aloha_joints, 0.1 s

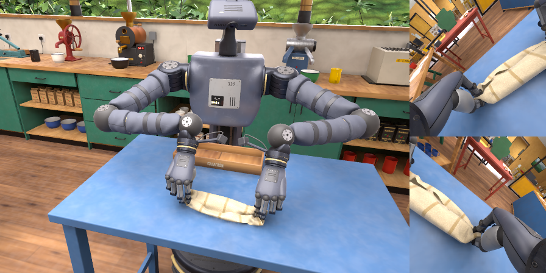R joints 71 31 -80 114 37 -92 83, 525 -69 16, 2 0 -100, 100 -8 2, 1, tips 15 32 125, 23 47 125, 6 49 126, -10 40 66, -21 39 60. L joints 73 48 -81 113 47 -68 58, 553 150 16, 2 0 -100, -98 21 -2, 0, tips 14 -34 126, 24 -49 125, 7 -50 127, -10 -40 63, -21 -40 56. Torso joints 635. Base. Camera 1195 75 533, -90 -12 -42, -15 99 2
[1.275, 0.837, -1.417, 1.968, 0.814, -1.187, 1.005, 0.00, 0.014, -0.034, 0.126, 0.024, -0.049, 0.125, 0.007, -0.050, 0.127, -0.010, -0.040, 0.063, -0.021, -0.040, 0.056, 1.233, 0.542, -1.403, 1.990, 0.640, -1.598, 1.440, 0.01, 0.015, 0.032, 0.125, 0.023, 0.047, 0.125, 0.006, 0.049, 0.126, -0.010, 0.040, 0.066, -0.021, 0.039, 0.060, 0.635, 0.000, 0.000, 0.000]

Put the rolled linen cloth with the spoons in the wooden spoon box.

[1.278, 0.837, -1.415, 1.969, 0.820, -1.191, 1.003, 0.00, 0.016, -0.054, 0.120, 0.022, -0.042, 0.122, 0.005, -0.040, 0.121, -0.010, -0.040, 0.060, -0.020, -0.041, 0.055, 1.236, 0.542, -1.400, 1.991, 0.644, -1.603, 1.439, 0.00, 0.015, 0.039, 0.124, 0.023, 0.045, 0.124, 0.006, 0.047, 0.125, -0.010, 0.040, 0.066, -0.021, 0.040, 0.059, 0.634, 0.000, 0.000, 0.000]
